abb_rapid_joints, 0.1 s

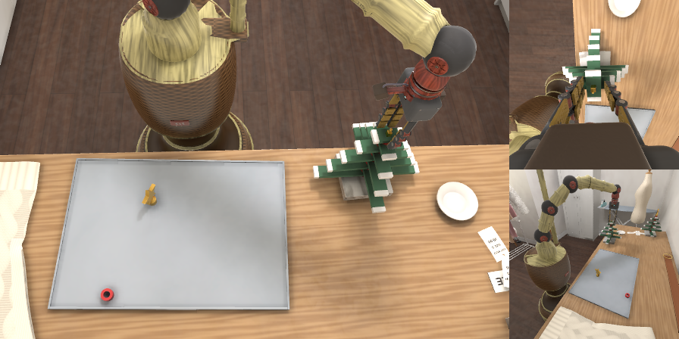R joints -50 26 13 63 1 79 -45, 469 527 244, -3 -2 -100, 100 9 -3, 43. Torso joints 148. Base. Camera 954 174 1080, -43 5 -90, 3 100 4
MoveAbsJ [-50.0,26.4,13.3,62.8,0.6,79.0,-45.2], vmax, fine, tool0;
g_MoveTo 43.5;
Set_torso [147.7];
Set_base [0.0,0.0,0.0];

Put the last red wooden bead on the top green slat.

MoveAbsJ [-49.8,25.9,13.1,62.8,0.6,79.6,-45.4], vmax, fine, tool0;
